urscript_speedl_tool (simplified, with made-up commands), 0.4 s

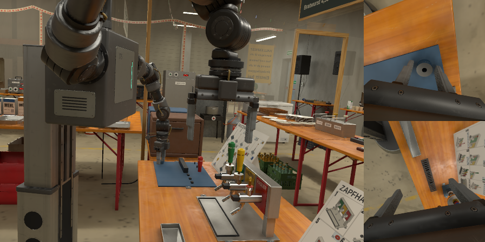R 86 117 623, 0 100 0, 100 0 8, 110. L -89 496 1724, 0 100 0, 36 0 93, 50. Base. Camera 1287, 1 15 99, 100 -7 0

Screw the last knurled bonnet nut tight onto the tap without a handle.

right: speedl(in_tool([0.000, 0.000, 0.000, 0.00, 0.00, 0.00]), a=5)
right: rq_move(0)
left: speedl(in_tool([0.000, 0.000, 0.001, 0.00, 0.00, 0.00]), a=5)
left: rq_move(177)
set_base([0.000, 0.000, 0.000])
